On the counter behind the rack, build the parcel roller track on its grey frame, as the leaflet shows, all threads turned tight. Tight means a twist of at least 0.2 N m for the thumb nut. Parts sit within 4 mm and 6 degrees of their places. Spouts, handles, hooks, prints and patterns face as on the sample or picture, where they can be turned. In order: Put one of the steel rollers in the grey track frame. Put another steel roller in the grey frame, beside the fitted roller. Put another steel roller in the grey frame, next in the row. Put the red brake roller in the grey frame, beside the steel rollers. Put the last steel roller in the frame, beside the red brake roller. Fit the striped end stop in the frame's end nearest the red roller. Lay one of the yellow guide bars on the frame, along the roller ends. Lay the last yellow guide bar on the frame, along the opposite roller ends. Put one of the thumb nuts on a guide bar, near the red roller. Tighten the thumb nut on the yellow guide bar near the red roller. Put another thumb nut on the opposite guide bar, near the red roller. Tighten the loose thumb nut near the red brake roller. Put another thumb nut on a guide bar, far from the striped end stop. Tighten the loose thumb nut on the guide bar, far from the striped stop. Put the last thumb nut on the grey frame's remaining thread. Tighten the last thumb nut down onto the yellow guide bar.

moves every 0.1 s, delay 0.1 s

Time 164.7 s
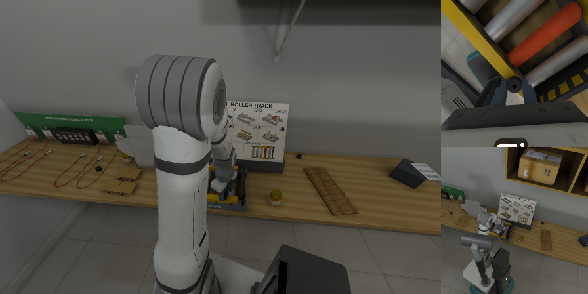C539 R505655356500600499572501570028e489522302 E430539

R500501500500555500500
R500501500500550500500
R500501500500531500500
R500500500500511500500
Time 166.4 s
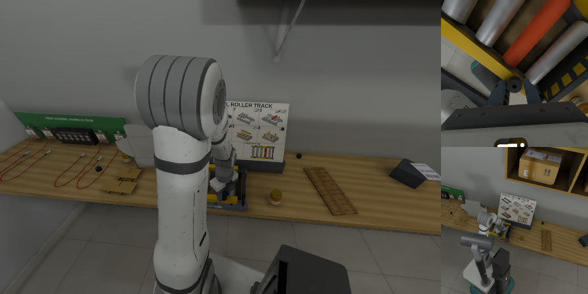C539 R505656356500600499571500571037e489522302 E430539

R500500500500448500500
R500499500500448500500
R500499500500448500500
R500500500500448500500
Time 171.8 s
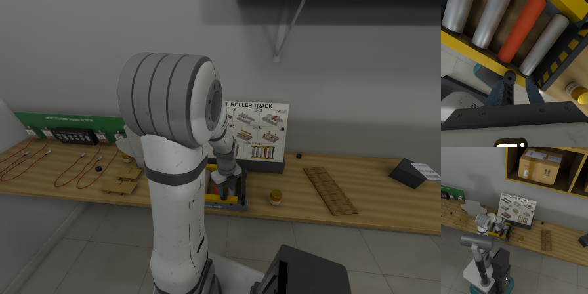C539 R509646357503600499584499554044e487520296 E430539

R552494522493478489500
R553496522494477489500
R553497522495477488500
R553498523496478488500
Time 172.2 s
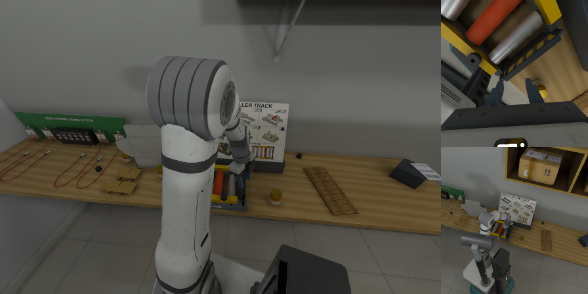C539 R530642366519598493562494578044e493523304 E430539

R552499525496478489500
R552499525496478490500
R552500525497478491500
R552501525498478491500
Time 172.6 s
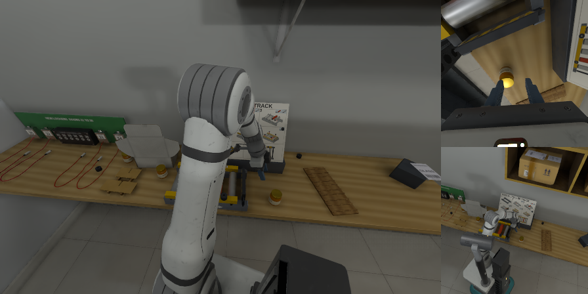C539 R553641376536593496532492594044e500527313 E430539

R551501526499478492500
R550501526499478493500
R550502526499477494500
R549503527499477495500
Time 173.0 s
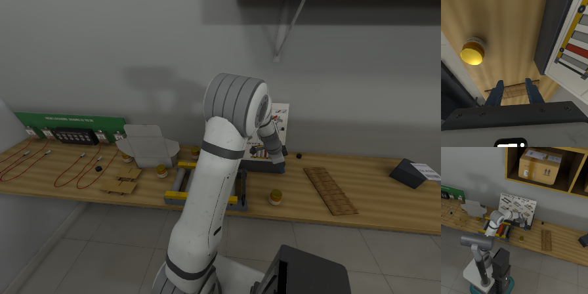C539 R576642387545589507499493600044e509533320 E430539

R546505527500478497500
R543506526500479497500
R539506525500480497500
R535508525500481498500
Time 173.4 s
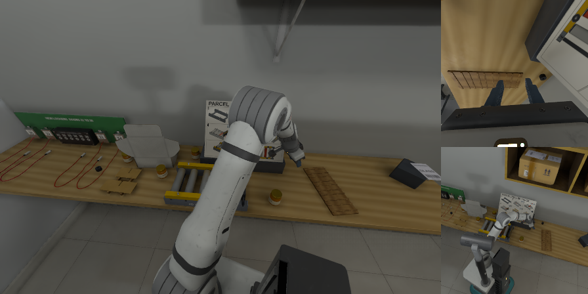C539 R596644398545587520467495594044e520541325 E430539

R532510525500482498500
R528511526499483498500
R524513529499482499500
R521517533499481499500
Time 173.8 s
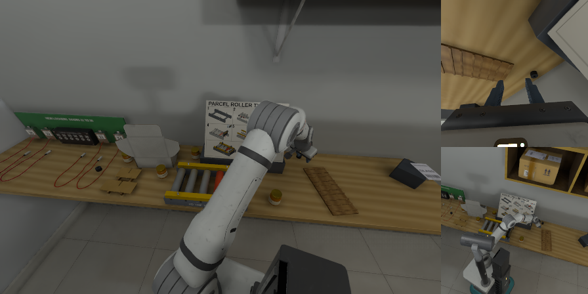C539 R610648409540586531442497582044e531551330 E430539

R519520536499479499500
R515522539499478499500
R510521537500480499500
R506519533500483499500
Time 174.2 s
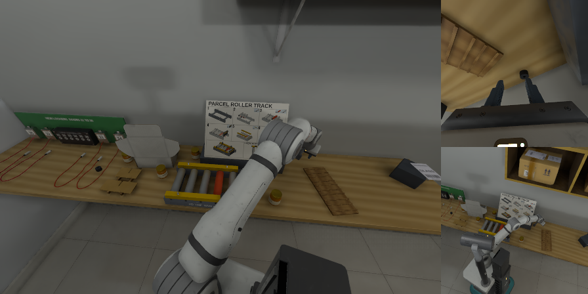C539 R618656424529587540420499560044e541569338 E430539

R504514524500487499500
R502510515500492499500
R501504508500496500500
R500502505500497500500
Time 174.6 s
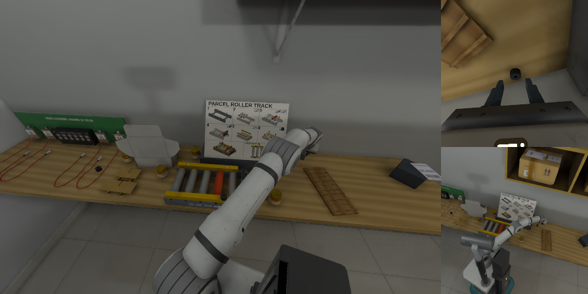C539 R621663434522587545410500544044e546585344 E430539

hold
hold
hold
hold
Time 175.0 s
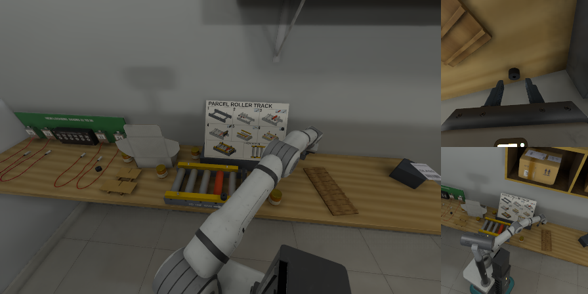C539 R621664436521587546409500541044e546587344 E430539

hold
R501504502
R503510505
R504516508
R504518509
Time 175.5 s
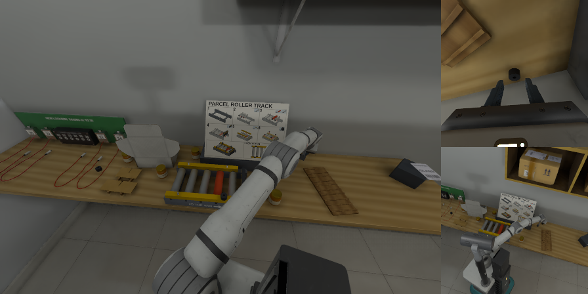C539 R621666437521587546409500541044e547590345 E430539

R503515507
R503511505
R502507504
R501504503
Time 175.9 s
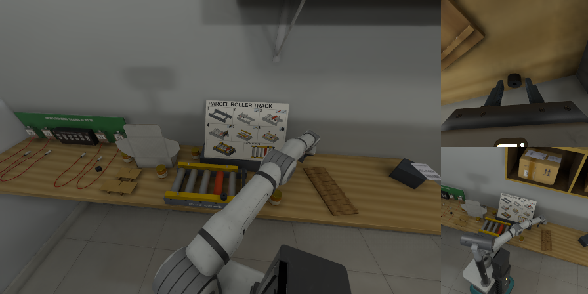C539 R623672440520587545409500541044e548601347 E430539

hold
R500500500
hold
hold
R500500500500500500460
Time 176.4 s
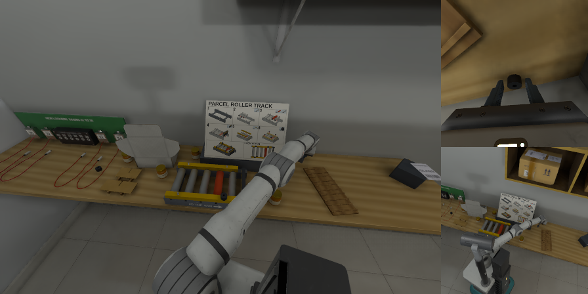C539 R623673441521587546409500541044e548603348 E430539

R500500500500500500460
R500500500500500500460
R500500500500500500460
hold
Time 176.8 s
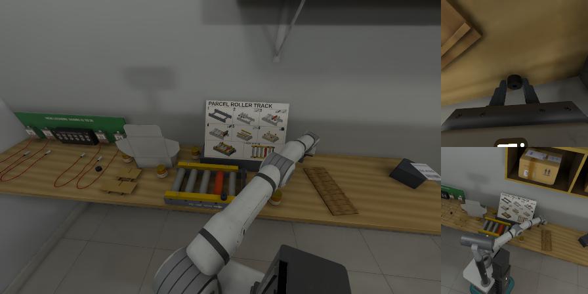C539 R623673441521587546409500541032e548603348 E430539

hold
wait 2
R500492500
R499483499500499500500
R495473494500495500500
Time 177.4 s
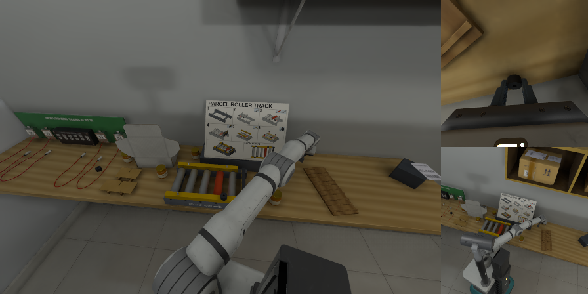C539 R623671441520587546409500541028e548603348 E430539

R491466488499490500500
R484465479499484500500
R477469471498479501500
R473471466498476501500
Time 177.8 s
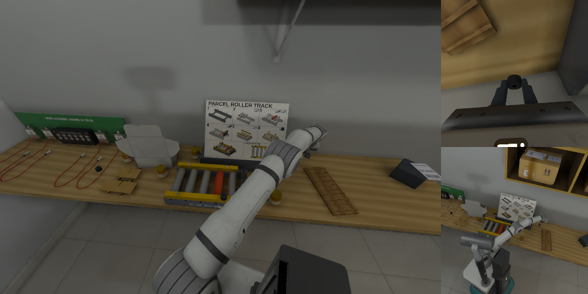C539 R618658434512587548403501523028e547586343 E430539

R471472463498474500500
R469473462498473500500
R468474461498473500500
R464477462498473500500
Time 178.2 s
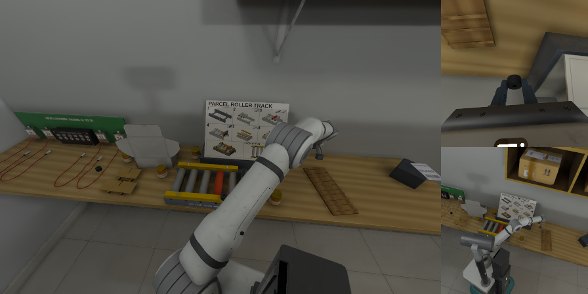C539 R607647420496588547401501490028e543565333 E430539

R460480465499472501500
R454484471499472501500
R449489478499472501500
R445494487499473501500
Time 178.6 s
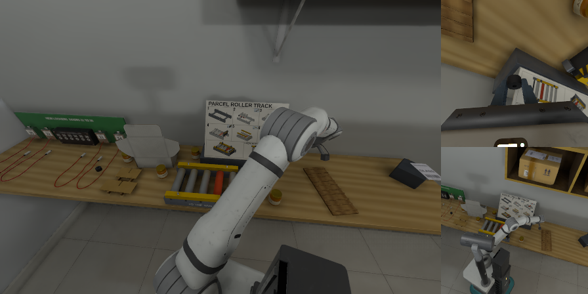C539 R590638406478588541413501451028e537551324 E430539

R444499493500474501500
R443503498500475501500
R443504500500477501500
R444505501500477501500
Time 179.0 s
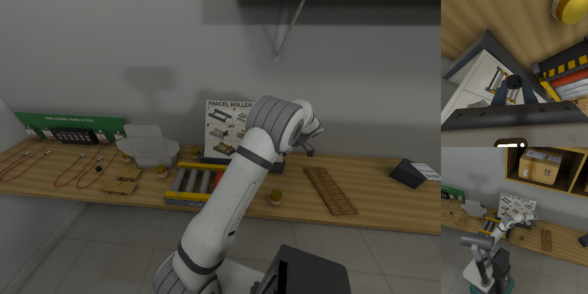C539 R566637402463588530438500421028e528544324 E430539

R445505501500477501500
R445504501500477501500
R446504501500477501500
R449505500500478501500
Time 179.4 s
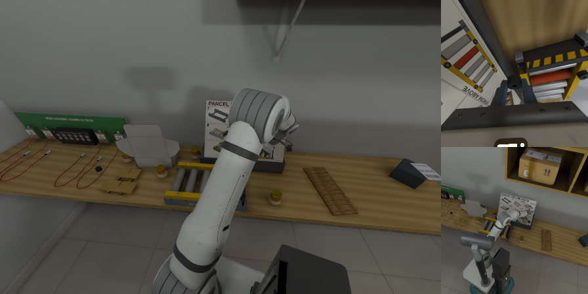C539 R538639402453587513473500404028e519542327 E430539

R453505500500481501500
R463503501500485501500
R474502500500489501500
R485501500500493501500
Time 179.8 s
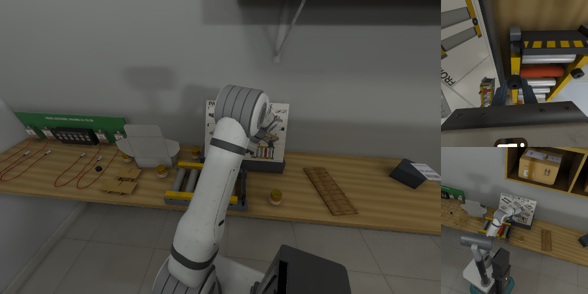C539 R521641403451587501497500400028e511541331 E430539

R492500500
R497500500500499500500
R499500500
hold
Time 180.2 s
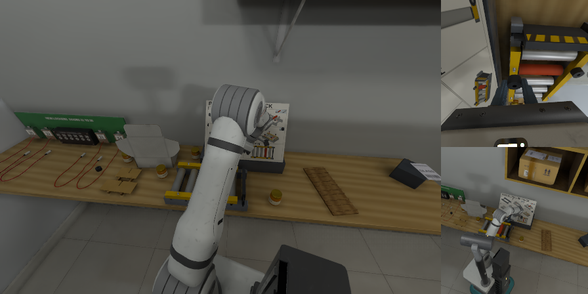C539 R516641403450587498504500400028e509541332 E430539

hold
R497506500
R493513500
R486520500
R481522500
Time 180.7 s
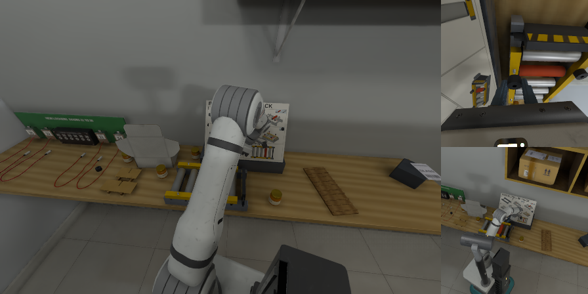C539 R514645403450587498504500400028e509542333 E430539

R485519499
R493514499
R498510500
R500507501
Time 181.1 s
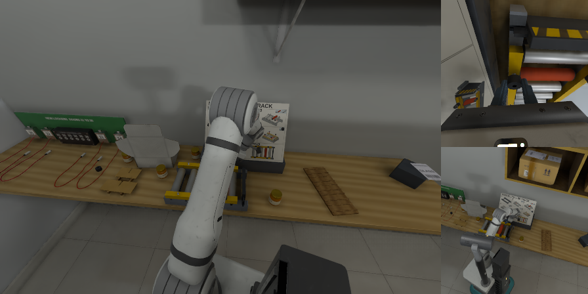C539 R509653402450587498504500400028e508543336 E430539

hold
R501501500500500500500
hold
hold
R501501500500500500513
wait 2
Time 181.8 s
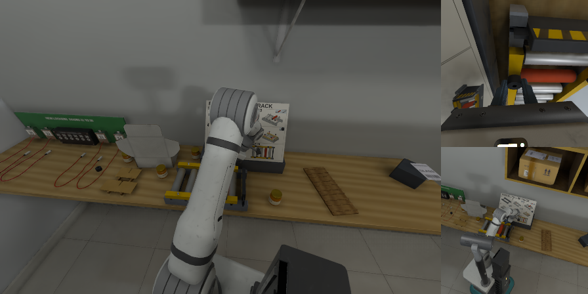C539 R509654403450586498504500400028e508544337 E430539

hold
hold
hold
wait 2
R500500500500500498500
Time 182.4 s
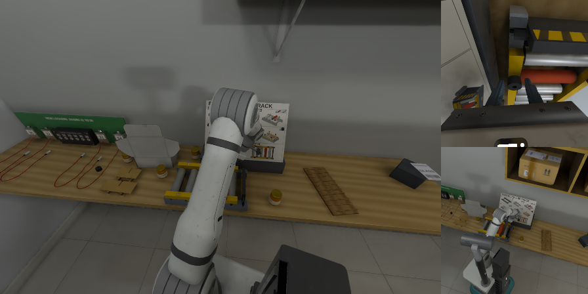C539 R509654402450586498504500400041e508544337 E430539

R500500501500500495500
R500500500500500492500
R500500500501500489500
R500500499501500486500
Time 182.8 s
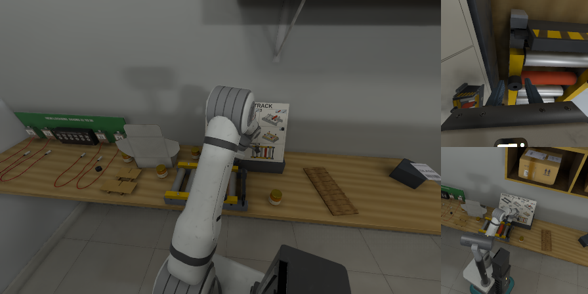C539 R509654403458591498504500400041e506543336 E430539

R500500500500500484500
R501501500500500483500
R501501500501500483500
R500501500501500485500
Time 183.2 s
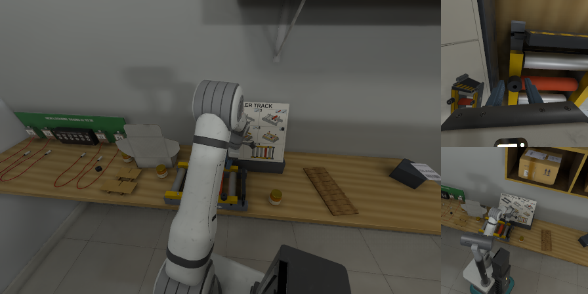C539 R510654402481598498504499400041e500539333 E430539

R500500501501500487500
R501501500501500490500
R500500500501500494500
R500500500500500497500
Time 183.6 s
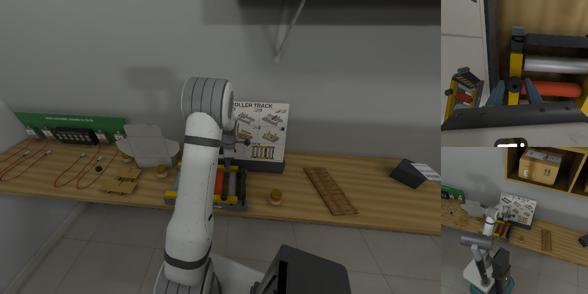C539 R510655403498600500504500400041e494537332 E430539

hold
hold
hold
R500500500500481500496
